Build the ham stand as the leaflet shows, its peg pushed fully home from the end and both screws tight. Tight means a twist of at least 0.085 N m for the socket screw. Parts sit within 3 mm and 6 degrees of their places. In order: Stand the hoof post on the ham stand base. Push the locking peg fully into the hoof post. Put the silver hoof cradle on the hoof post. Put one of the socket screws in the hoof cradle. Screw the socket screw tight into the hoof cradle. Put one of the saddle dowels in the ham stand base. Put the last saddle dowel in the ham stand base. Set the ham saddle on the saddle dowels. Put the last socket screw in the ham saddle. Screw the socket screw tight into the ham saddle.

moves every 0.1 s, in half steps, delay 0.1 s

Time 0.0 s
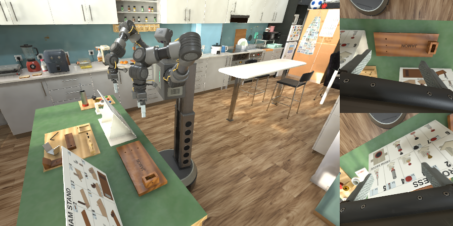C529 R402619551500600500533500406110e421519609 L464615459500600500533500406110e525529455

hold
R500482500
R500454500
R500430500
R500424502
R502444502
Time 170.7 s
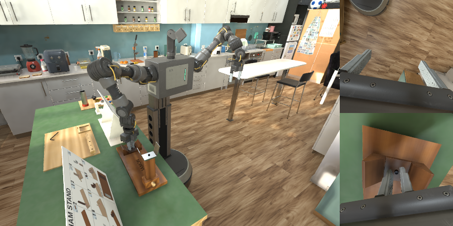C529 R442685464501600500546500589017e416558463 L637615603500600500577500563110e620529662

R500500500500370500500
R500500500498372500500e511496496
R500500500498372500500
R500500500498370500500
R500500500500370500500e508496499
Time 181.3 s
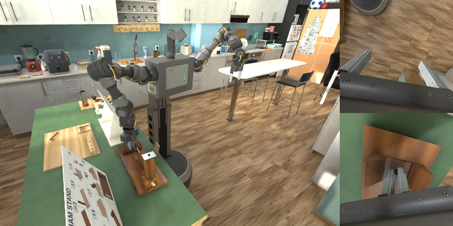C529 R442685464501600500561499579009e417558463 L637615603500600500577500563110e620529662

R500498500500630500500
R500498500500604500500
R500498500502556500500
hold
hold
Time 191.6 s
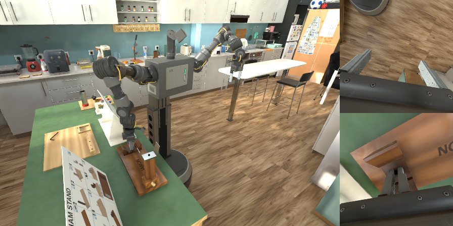C529 R442685464500600500531500405009e425555461 L637615603500600500577500563110e619529662

R500500498500616500500
R500500498500628500500e494502501
R500500500500628500500
R500500500500630500500e494502501
R500500500500630500500
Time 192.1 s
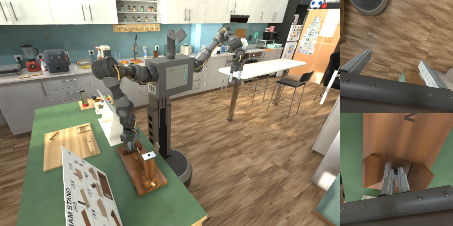C529 R442685464500600500437500422009e423556461 L637615603500600500577500563110e620529662

R500500500502628500500
R500500500502628500500e493504503
R500500500502630500500
R500500500500628502500
R502500500500628502500e494504499
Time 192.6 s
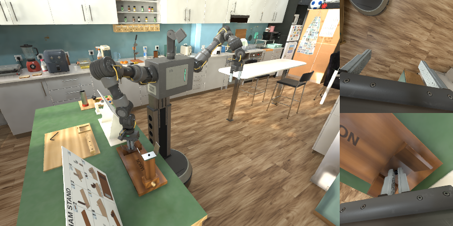C529 R442685464501600501403501523009e420556462 L637615603500600500577500563110e619529662

R502500500500630500500
R502500500500630500500e492502501
R502500500502630500500
R502500500502630500500e493502503
R502500500500628500500
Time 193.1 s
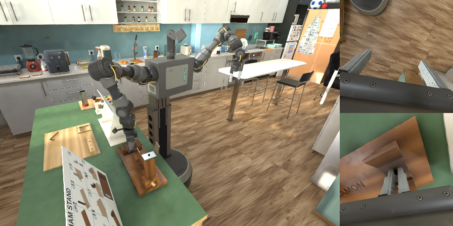C529 R442685464501600501479499598009e418557462 L637615603500600500577500563110e620529662

R502500500500630500500e494504501
R502500500500628500500
R502500500502628500500
R502500498500630500500e491504504
R502500498500630500500
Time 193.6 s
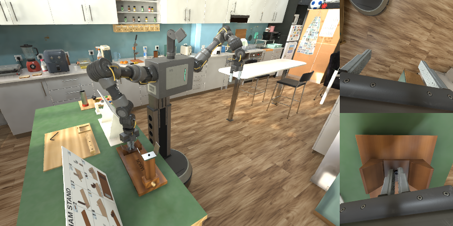C529 R442685465500600501579499562009e416559463 L637615603500600500577500563110e620529662

R502500498500598500500e498502500
R502500498500552498500
hold
hold
R502500498500498500510
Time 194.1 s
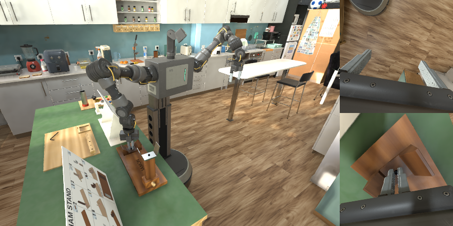C529 R442685465501600500600499510009e415559463 L637615603500600500577500563110e620529662

R502500498500498500508
hold
hold
hold
R498500500498468500500
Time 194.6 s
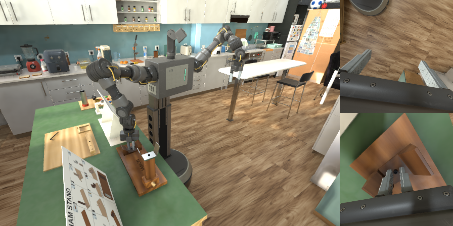C529 R442685464501600500599499511017e415559463 L637615603500600500577500563110e620529662

R500500500498420500500
R500500502500386500500e506496499
R500500500500374500500e510494498
R500500500498370500500
R500500500498370498500e511496496
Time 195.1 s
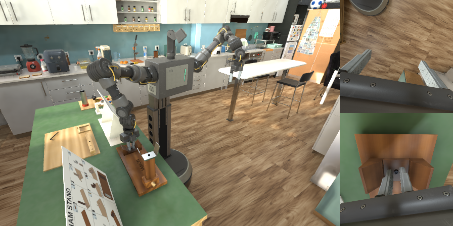C529 R442685464501600500563499578017e416559463 L637615603500600500577500563110e619529662

R498500502500370500500
R498500500500372500500
R502500500498370500500e508498499
R502500500498370498500
R500500500498368498500e512494498
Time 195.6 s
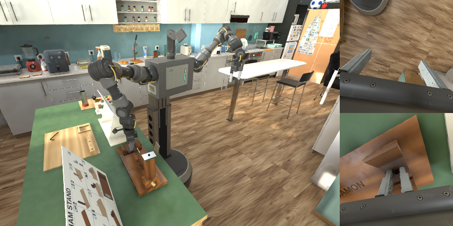C529 R442686464501600500457500590017e418558462 L637615603500600500577500563110e620529662

R500500500498370500500
R498500500498370500500
R500500500500372500500e507496497
R500500500500370500500
R500500500498372500500e513496495
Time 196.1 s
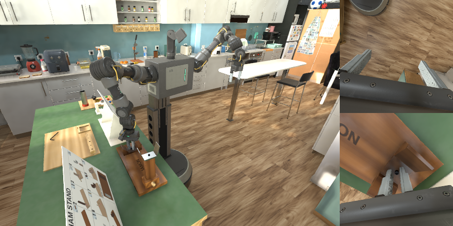C529 R442686464501600501400501500017e420557462 L637615603500600500577500563110e620529662

R500500500498372498500
R500498500500370498500e510494498
R500498500500372500500
R500500500498370500500
R500500500498370498500e510498498
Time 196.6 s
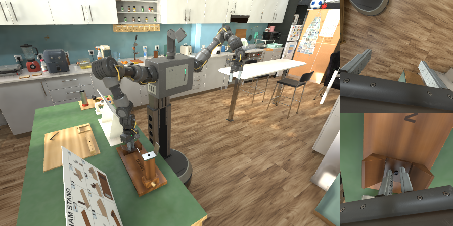C529 R442685464500600501456501410017e423556461 L637615603500600500577500563110e620529662

R500500500500370498483
R498500500500402500500
R498500500500450500500
R500500500
hold
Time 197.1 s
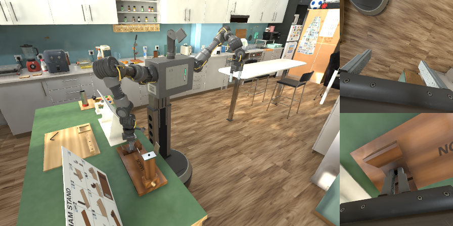C529 R442686464501600501533500406009e425555460 L637615603500600500577500563110e620529662

R500500498500532500500
R500500498500580500500e496500503
R500500498500616500500
R500500498500630502500
R500500498500630502500e492502501
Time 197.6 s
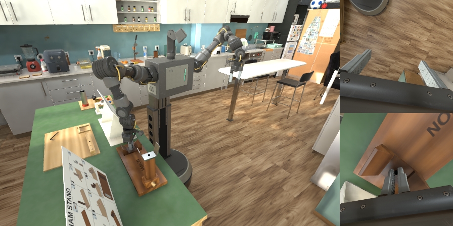C529 R442686464501600501477501403009e424556461 L637615603500600500577500563110e619529662

R500500500500630500500
R500500500500628500500e492502501
R500500500502628500500
R500500500502630500500
R502500500502630500500e492502501
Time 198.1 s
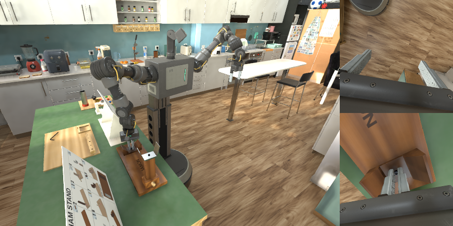C529 R442686464501600501402501479009e421556462 L637615603500600500577500563110e619529662

R502500500502628500500
R502500500502628500500
R502498500502630502500e493502503
R502498500502630502500
R502498500500630500500e493502503
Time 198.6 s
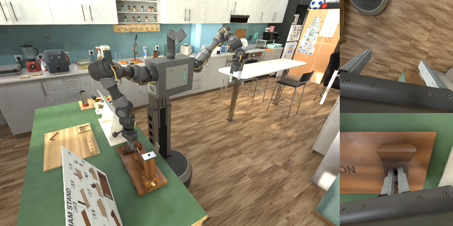C529 R442686464501600501439500579009e418557462 L637615603500600500577500563110e620529662

R502498500500628500500
R502498500500630500500e494502501
R502498500502630500500
R502498498502630500500e493502503
R502498498502630500500
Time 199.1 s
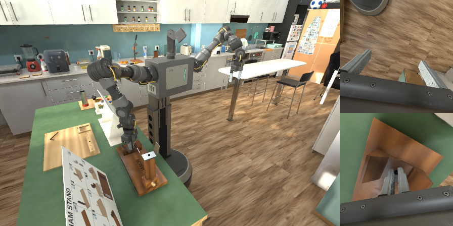C529 R442686464501600500544499590009e417558463 L637615603500600500577500563110e620529662

R502498498500610500500e494502503
R500500500500576500500
R500500500500552500500
R500500502500544500500
R500500502500544500500
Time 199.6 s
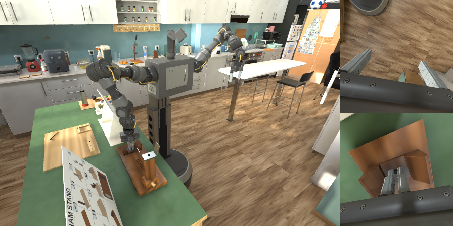C529 R442686464501600500593499536009e415559463 L637615603500600500577500563110e619529662

R500500502502544500500e500500500
R500500502502532500500
hold
R500500502500504500500
hold
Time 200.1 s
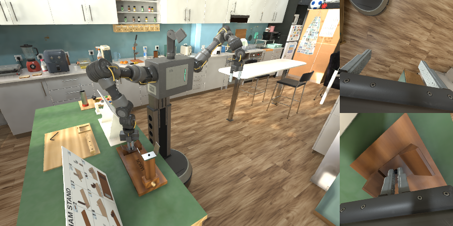C529 R442686464501600500599499511009e415559463 L637615603500600500577500563110e619529662

hold
R500500502500500500510
R500500502500500500508
hold
hold
R500500500500490500500
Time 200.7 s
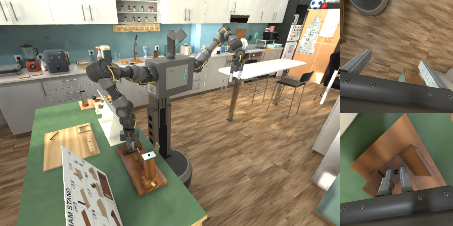C529 R442686464501600500599499510017e415559463 L637615603500600500577500563110e619529662

R500500500500454500500
R500500500500416500500e507496497
R500500500500394500500
R500498500498390500500
R502498500498390500500e508496499
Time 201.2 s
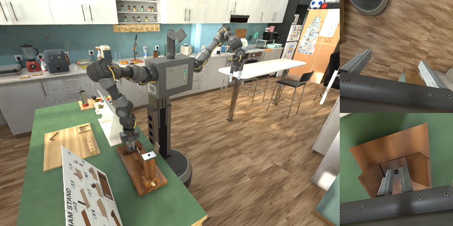C529 R442686464501600500583499556017e416559463 L637615603500600500577500563110e620529662

R500500500498390500500
R498500500500390500500e510496498
R500500500500390500500
R500500500498390500500e511494496
R500500500498398500483
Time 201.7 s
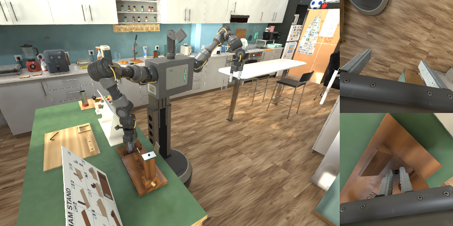C529 R442686464501600500502500600017e417558463 L637615603500600500577500563110e619529662

R500500500500436500500
R500500500
hold
R500500498500510500500
R500500498500546500500
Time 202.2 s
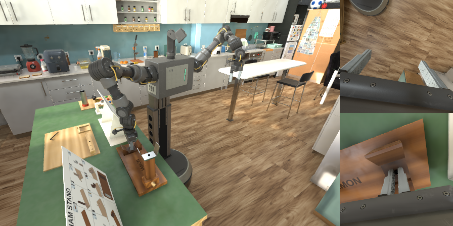C529 R442686464501600500456500590009e418558462 L637615603500600500577500563110e620529662

R500500500500586500500e496502501
R502500500500606500500
R502500500500610500500
R500500500502610500500e493502503
R500500500502612500500
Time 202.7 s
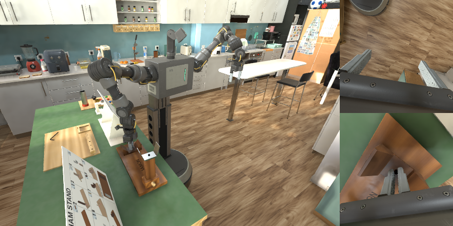C529 R442686464501600500522500598009e417558463 L637615603500600500577500563110e620529662

R498500500500610500500
R500500500500606500500e494504501
R500500502502580500500
R500500502502552500500
R500500502500540500500
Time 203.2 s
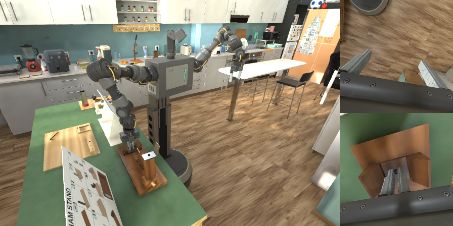C529 R442686464501600500589499545009e416559463 L637615603500600500577500563110e620529662

R502500502500536500500
R502500502500536500500
R502500500500532500500
R502500500500522498500
hold
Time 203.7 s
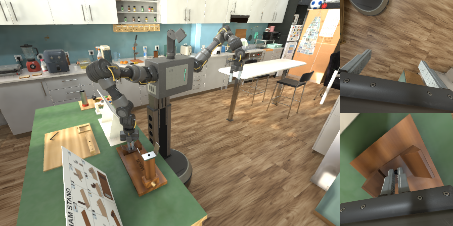C529 R442686464500600500599500514009e415559463 L637615603500600500577500563110e620529662

hold
R500500500500500500510
R500500500500500500508
hold
hold
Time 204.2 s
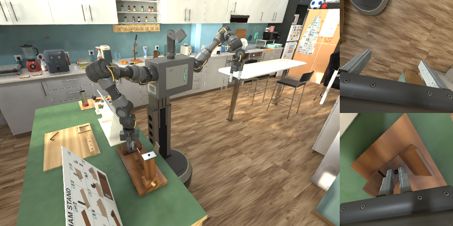C529 R442686464501600500599499510018e414560464 L637615603500600500577500563110e620529662

R500500500500490500500
R500500500500452500500e511494496
R500500500500424500500
R500500500500442500500
R500500500500476500500
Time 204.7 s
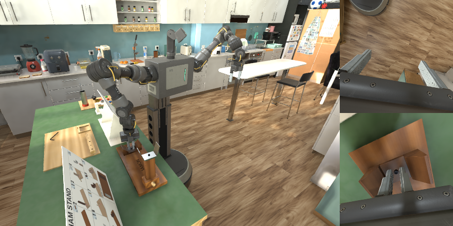C529 R442686464501600500590499543017e415559463 L637615603500600500577500563110e620529662

hold
R498498500500500500483
hold
R500500502
hold
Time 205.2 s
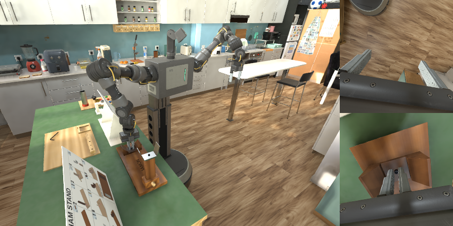C529 R442685464501600500588499547009e415559463 L637615603500600500577500563110e620529662

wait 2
R500500502500502500500
R500500502500514500500
R500500502502528500500
R500502502502534500500
R500502502500532500500
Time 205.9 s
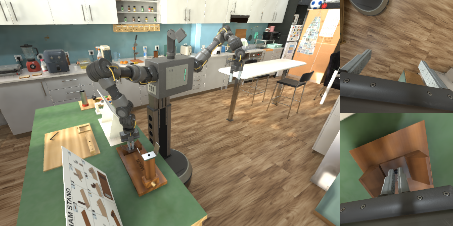C529 R442685464501600500592499539008e415559463 L637615603500600500577500563110e620529662

R500502502500520500500
hold
hold
R500502502502502500500
R500502500502512500500
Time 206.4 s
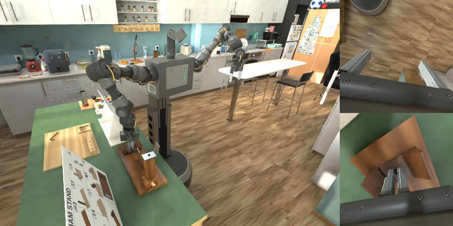C529 R442685464501600500597499524008e415559463 L637615603500600500577500563110e620529662

R500502500500522500500
R500502500500518500500
hold
hold
R500502502500502498510
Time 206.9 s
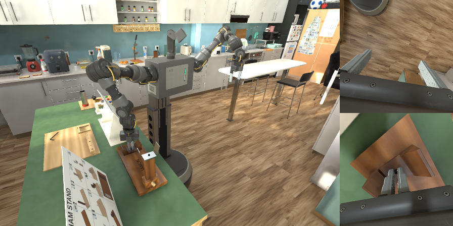C529 R442685464501600500599499514008e414559463 L637615603500600500577500563110e620529662

R500502502500500500509
R500502500500500500500
R500502500
R502494500
R500470500500502500500e504468511
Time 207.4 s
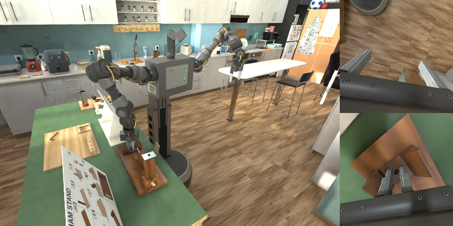C529 R442686464501600500599499514017e414560463 L637615603500600500577500563110e620529662

R500442500500504500533e504442524
R499418496500506500500e503420538
R498406490e503410548
R495398462e508406555
R492394436500498500500e508414555
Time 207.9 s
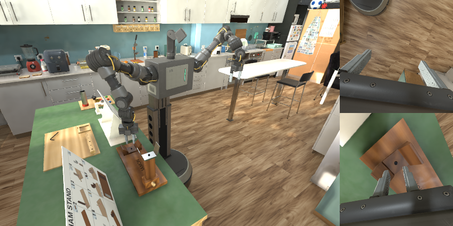C529 R442671463501600500599499511038e415545470 L637615603500600500577500563110e620529662

R491394420500496500500e491440552
R491398418500496502500e476466543
R494416434e479484530
R496440454500498502500e489492516
R498470476
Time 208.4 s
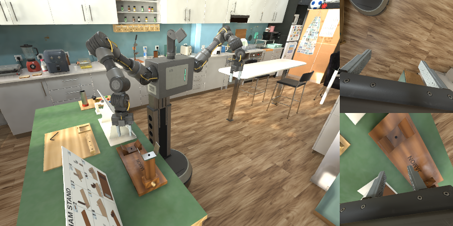C529 R440645446501600500599499513050e412531483 L637615603500600500577500563110e620529662

R500488488
hold
hold
hold
hold
hold
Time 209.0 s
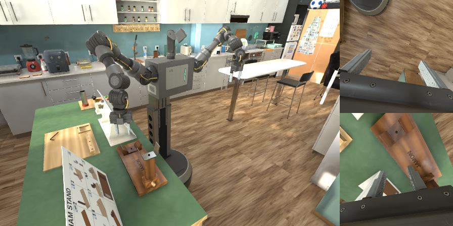C529 R440642443500600500599500514050e412531483 L637615603500600500577500563110e619529662

R500502500
hold
hold
hold
hold
hold
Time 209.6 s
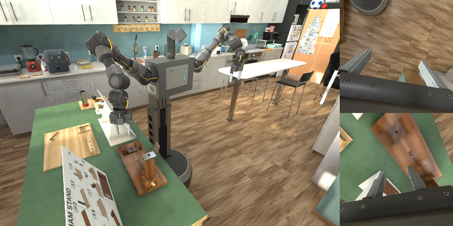C529 R440642443500600500599500514050e412531483 L637615603500600500577500563110e619529662

hold
hold
hold
hold
hold
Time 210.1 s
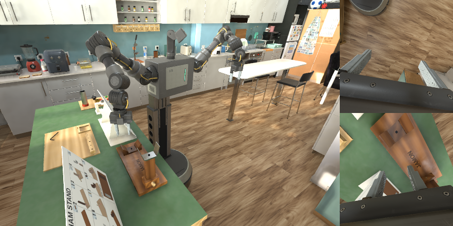C529 R440642443500600500599500514050e412531483 L637615603500600500577500563110e619529662

done
